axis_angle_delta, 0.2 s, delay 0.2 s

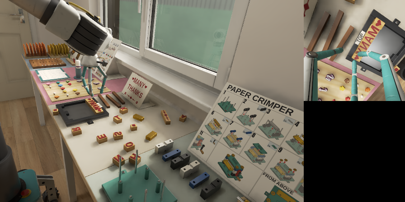R 466 34 64, 0 -3 -100, -100 1 0, 41, tips 0 -45 200, 16 9 199, -15 9 200. Base. Camera 140 -860 495, 56 70 -44, 80 -59 9

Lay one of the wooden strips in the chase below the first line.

position: 9.7 -2.3 -0.5; rotation: 0.84 0.05 0.55 1.6; gripper: 4.1; thumb: 0.0 -0.1 0.0; index: 0.0 0.0 0.0; middle: 0.0 0.0 -0.1
base: 0.0 0.0 0.0
